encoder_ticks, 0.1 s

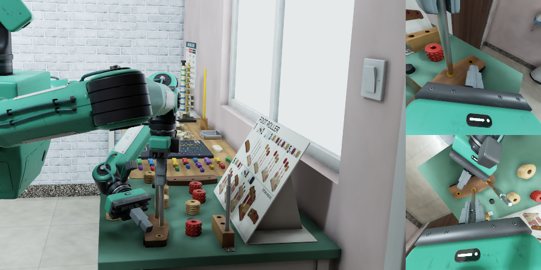R joints 108 31 -101 116 -77 82 -89, 478 -80 146, 0 0 -100, 15 99 0, 11. L joints 97 9 -131 127 -11 -62 -62, 443 -116 32, 57 -72 -39, -79 -62 -1, 0. Torso joints 500. Camera 499 -1319 523, 6 98 -20, 100 -6 3
3275,2405,895,3368,1172,2978,1032,11,3149,2148,560,3494,1917,1344,1347,0,500

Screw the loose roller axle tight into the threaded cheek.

3291,2400,876,3368,1179,2967,1333,0,3148,2145,557,3490,1929,1352,1347,0,499
